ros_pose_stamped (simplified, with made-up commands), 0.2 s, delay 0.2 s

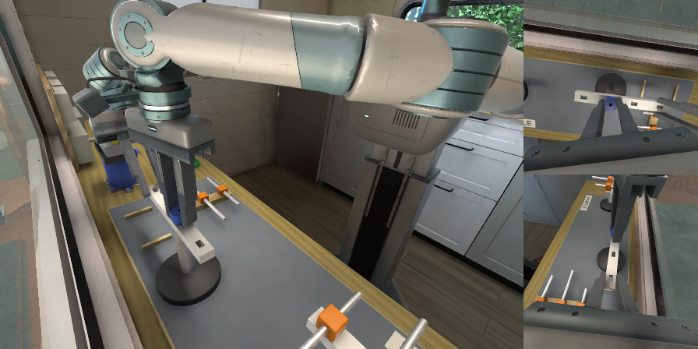R 731 -196 151, 3 63 -77, 100 -5 -1, 24. L 735 -70 167, 0 1 -100, 23 -97 -1, 28. Base. Camera 873 259 436, -61 -62 -49, -73 68 5
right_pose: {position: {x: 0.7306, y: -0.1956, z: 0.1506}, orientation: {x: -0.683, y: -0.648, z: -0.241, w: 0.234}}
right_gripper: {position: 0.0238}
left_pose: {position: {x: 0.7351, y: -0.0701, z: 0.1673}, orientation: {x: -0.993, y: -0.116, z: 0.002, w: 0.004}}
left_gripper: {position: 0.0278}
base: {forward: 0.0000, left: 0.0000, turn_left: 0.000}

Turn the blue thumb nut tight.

right_pose: {position: {x: 0.7303, y: -0.1948, z: 0.1498}, orientation: {x: -0.681, y: -0.651, z: -0.239, w: 0.236}}
right_gripper: {position: 0.0005}
left_pose: {position: {x: 0.7364, y: -0.0710, z: 0.1672}, orientation: {x: -0.931, y: 0.366, z: 0.002, w: 0.001}}
left_gripper: {position: 0.0000}
